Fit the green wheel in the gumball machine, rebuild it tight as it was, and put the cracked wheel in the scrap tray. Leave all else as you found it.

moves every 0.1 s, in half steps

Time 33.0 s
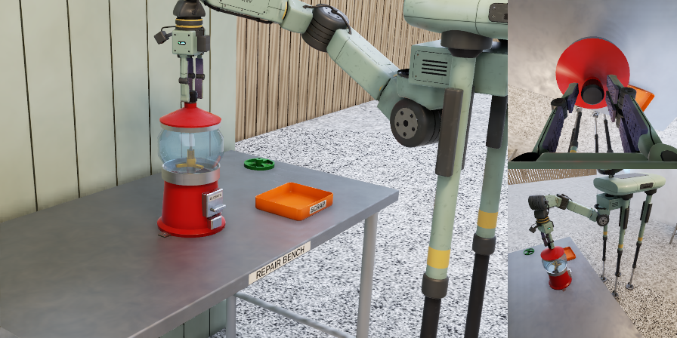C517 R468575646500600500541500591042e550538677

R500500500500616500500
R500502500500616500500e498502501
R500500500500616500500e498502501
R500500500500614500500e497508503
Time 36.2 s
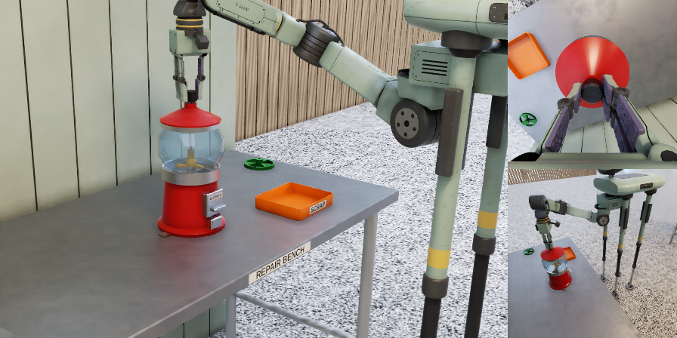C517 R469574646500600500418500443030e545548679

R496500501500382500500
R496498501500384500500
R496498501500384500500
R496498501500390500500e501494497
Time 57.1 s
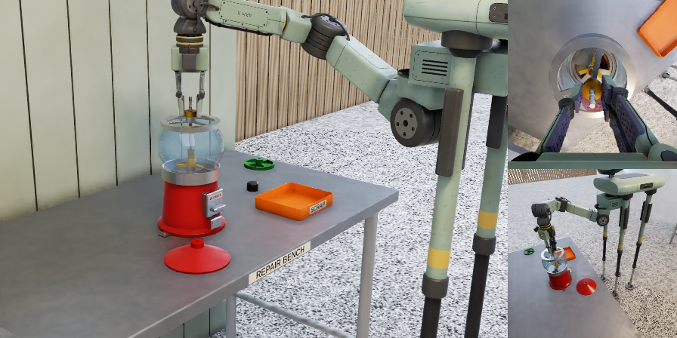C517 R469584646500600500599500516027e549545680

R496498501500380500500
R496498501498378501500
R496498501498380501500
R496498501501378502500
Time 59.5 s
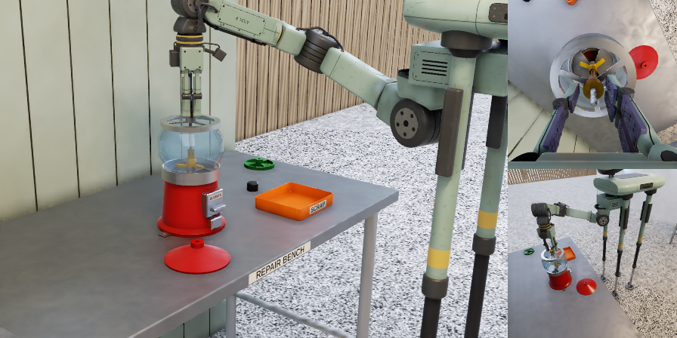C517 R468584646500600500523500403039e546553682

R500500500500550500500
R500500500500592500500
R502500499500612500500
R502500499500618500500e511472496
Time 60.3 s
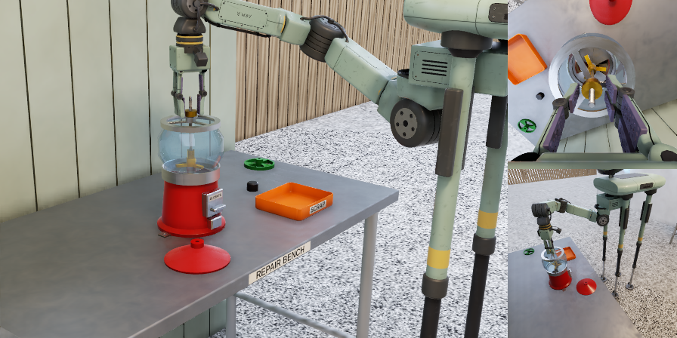C517 R468584646500600501410500456039e549545680

R500500500498616501500
R500500500498618501500e506490498
R500498500500618500500
R499500498500616500500e500500500
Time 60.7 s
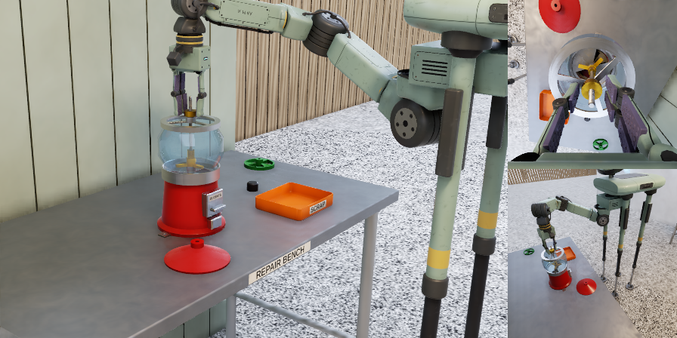C517 R468584646500600500414500552039e550541679

R499500498500618500500e499504503
R500500500500618500500e500500500
R500500500500616500500e500502500
R500500500500616500500e501502502
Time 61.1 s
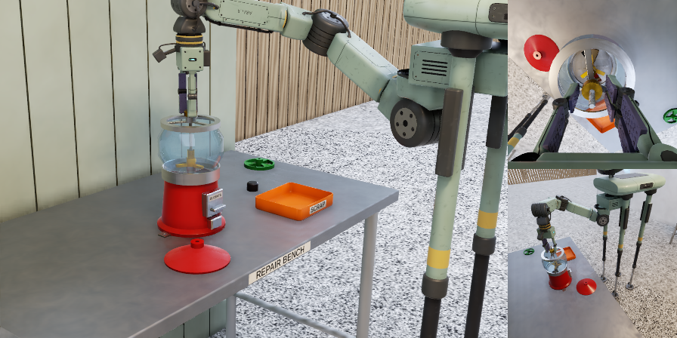C517 R468584646500600500485500599039e550542679

R500500500500618500500e499506503
R500500500500616500500
R500500500500618500500e498504501
R498498501500616500500
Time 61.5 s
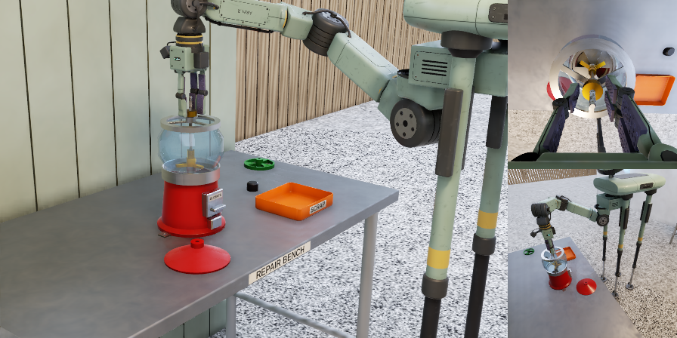C517 R468584646500600500559500581039e550542679

R498502501500614500500e499504503
R500500500500610500461e499504503
R500500500500572500500
R500500500500532500500
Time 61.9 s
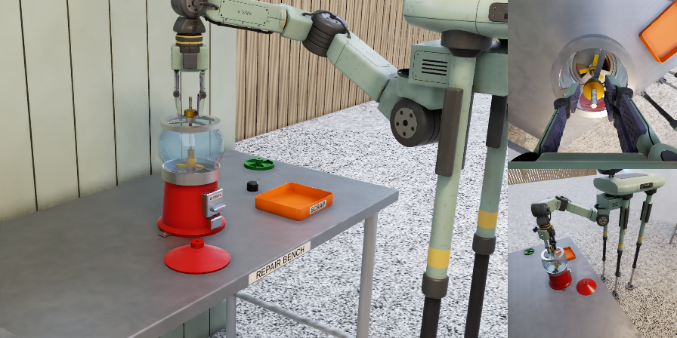C517 R468584646500600500599500513037e550542679

R500500500500510500500
hold
hold
hold
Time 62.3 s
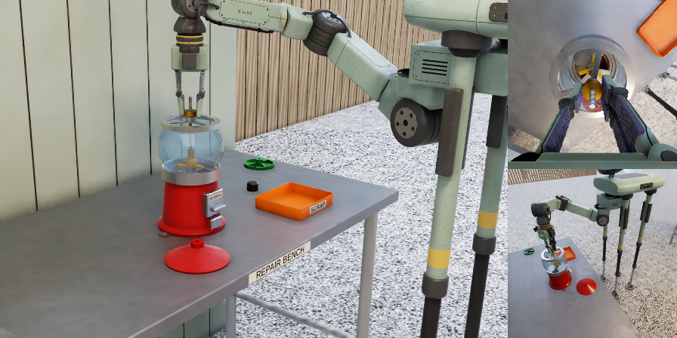C517 R469584646500600500600500505027e550542679

hold
R497500499500450500500
R497500499500400500500
R497500499500380500500
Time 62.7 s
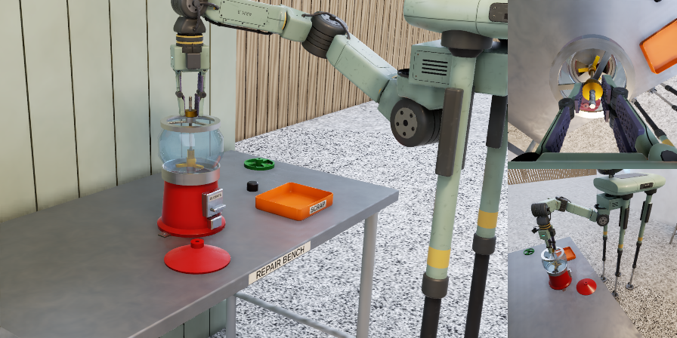C517 R469584646500600500592500540027e549544680

R497500499498380501500
R497500499498380501500
R499500498500380500500
R499500498500380500500
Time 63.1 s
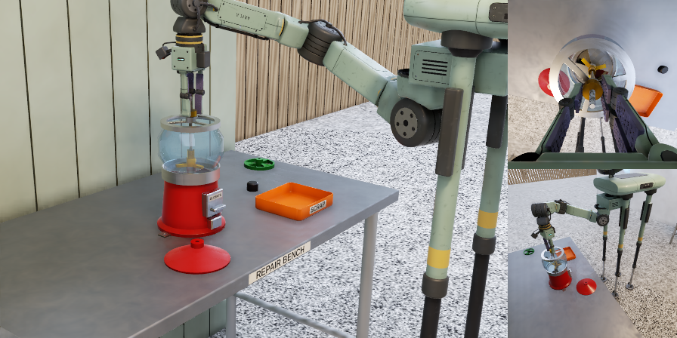C517 R468584646500600500528500596027e547549681

R500500500498380501500
R500500500498380501500e498506501
R500500500500380500500
R500500500500382500500
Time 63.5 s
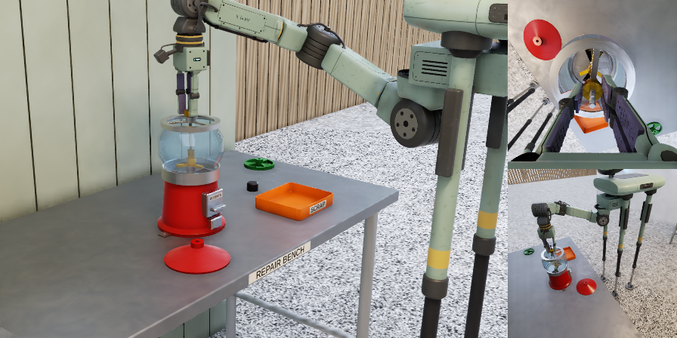C517 R468584646500600500452500588027e546551681

R500500500500380500500e503496501
R501500502500382500500
R499500503500382500500
R499500503500380500500e502496499
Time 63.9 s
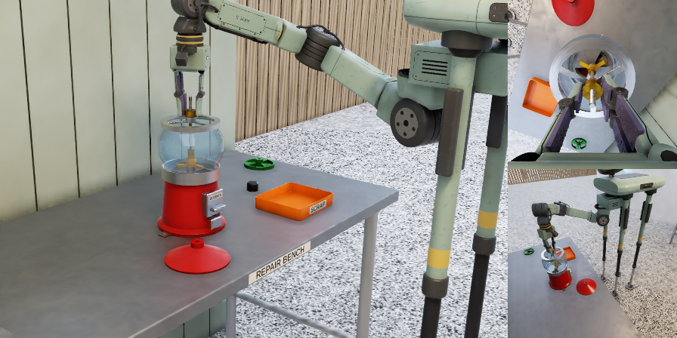C517 R469584646500600500401500517027e546552682

R499500503500382500500e506488498
R499500503500382500500
R497500503500380500500e500500500
R497500503500382500500e502492499
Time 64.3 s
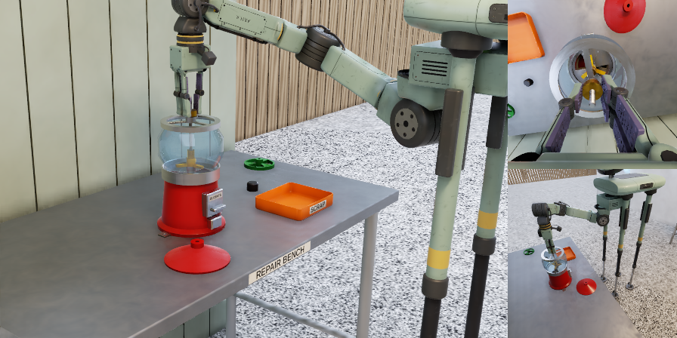C517 R469584646500600500425500434027e547551682

R497500503500384500500
R497500503500382500500
R496500501501390502512
R496500501501430502500
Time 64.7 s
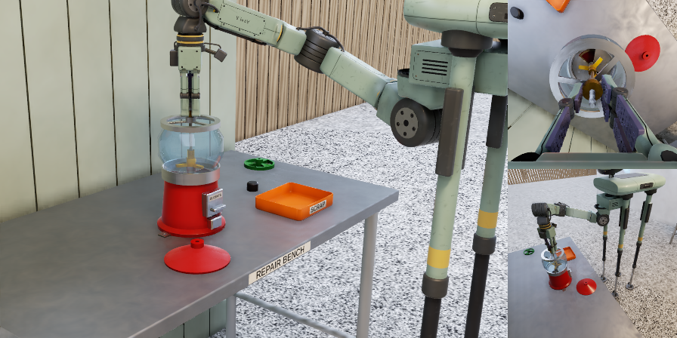C517 R469584646500600500513500401028e546554682

R496500501500478500500
hold
R500500500500508500500
R500500500500548500500
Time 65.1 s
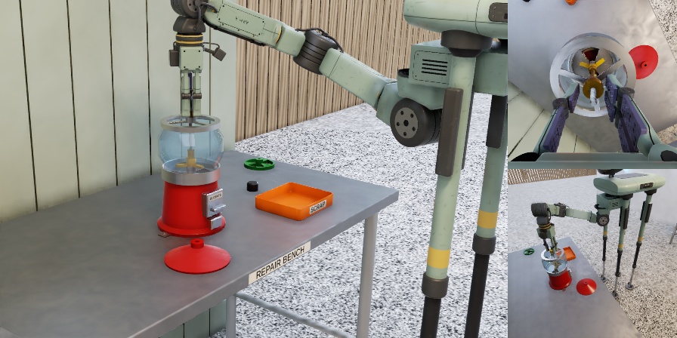C517 R468583646500600500521500402039e545554682

R502500499500592500500
R502500499500614500500
R500500500500618500500
R500500500500616500500
